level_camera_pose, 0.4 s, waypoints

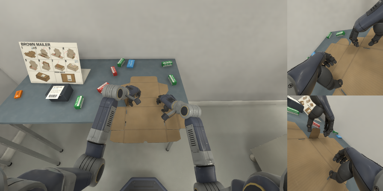R 106 618 428, -17 96 24, -42 -29 86, 36, tips 15 24 124, 21 73 125, 4 76 125, -12 78 122, -28 80 109. L -52 586 454, 5 100 8, -47 10 -88, 58, tips 15 -11 124, 21 -83 125, 4 -83 125, -12 -84 122, -28 -86 110. Base. Head 0 50. Camera 690, 0 77 64, 100 0 0
R526654357483596524458471586036t500500500i500500500m500500500r500500500l500500500 L487646363505600508453510412058t500500500i500500500m500500500r500500500l500500500 B500500500 E500500

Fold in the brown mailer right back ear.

R545651372469587539451450572046t499492501i500503500m500502500 L494657345502600503468503405058
